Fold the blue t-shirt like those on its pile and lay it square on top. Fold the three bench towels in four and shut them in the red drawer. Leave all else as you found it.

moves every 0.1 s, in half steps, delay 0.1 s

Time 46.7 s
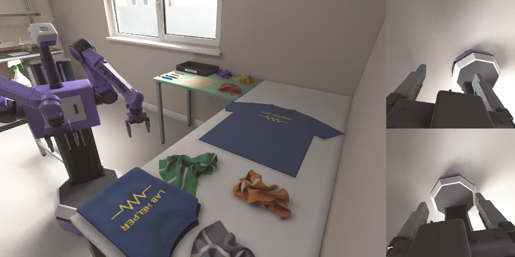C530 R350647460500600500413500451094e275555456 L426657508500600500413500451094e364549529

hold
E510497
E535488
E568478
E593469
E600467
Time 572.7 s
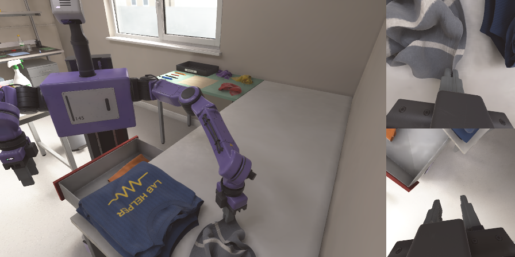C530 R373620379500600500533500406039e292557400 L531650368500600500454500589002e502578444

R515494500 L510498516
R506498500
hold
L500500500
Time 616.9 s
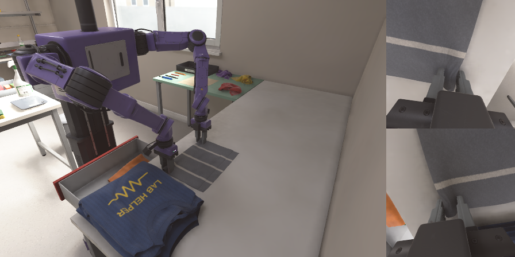C530 R474656432503600498581496442027e435545383 L512656487503600498419504558027e506540545

R508502493 L508502493
R508504493501500502493 L508502493501500502493
R508504493 L508504493
R508504493500500500493 L509504495500500500493
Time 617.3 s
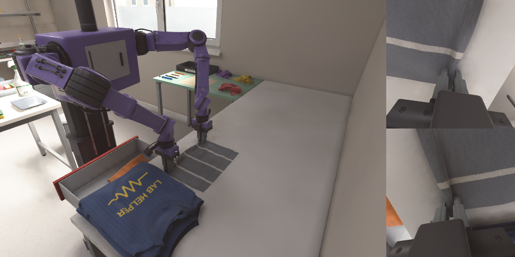C530 R475656431502600498581497442015e434545383 L513656486503600499419503558014e506540544

R508504493e499508498 L509504495
R508504493e499508498 L509504495
Re499508498
R505504497500500500494 L504504498498500501494
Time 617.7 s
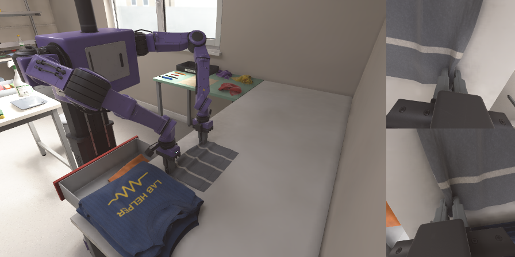C530 R476656430503600498582497442013e434546383 L514656485503600499419503558012e506541544

hold
hold
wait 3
R502502499 L502502499
R502500499501500502500 L502500499501500502500
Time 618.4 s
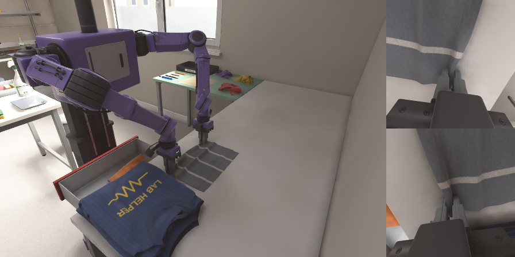C530 R476656430503600498582496442013e434546383 L514656485503600498419504558011e506541544

R500494500 L504494498
R500486500 L504488498
R500476500501500502500 L504478495501500502500
R502468499 L506468494504500503500
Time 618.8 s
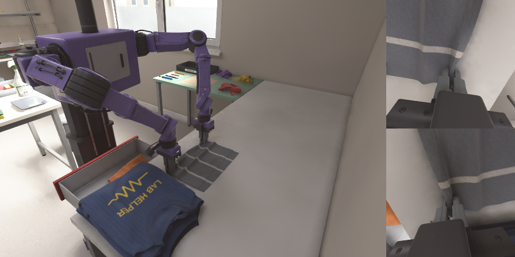C530 R477654430502600498582497442012e434544382 L515654485502600498419503558011e506540545

R509456495502500504500 L511456491
R515448490e491476487 L516446487
R523440483502500504500e487472484 L521438484501500502500e497472511
R527436478e487472484 L526434481
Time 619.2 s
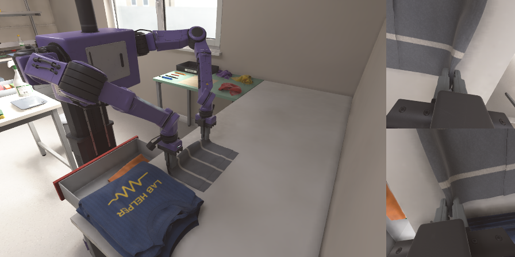C530 R479645429500600499582499442012e432540380 L518645483501600500419501558011e505535545

R530436476 L530436479501500502500
R533436477 L532436475
R536438474 L536440474
R539440472 L538440470
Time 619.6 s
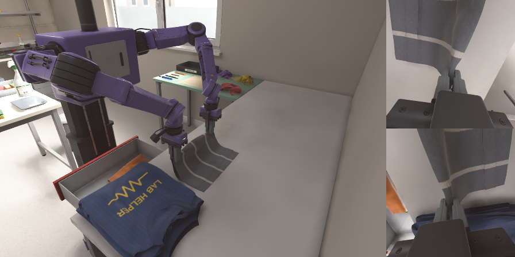C530 R486632424500600500582500442012e431534378 L524633478500600500419500558011e505530545

R543440470e494480497 L542440468
R546444468e494486497 L544442469
R546446468e497492499 L548446467
R545450466 L548450467
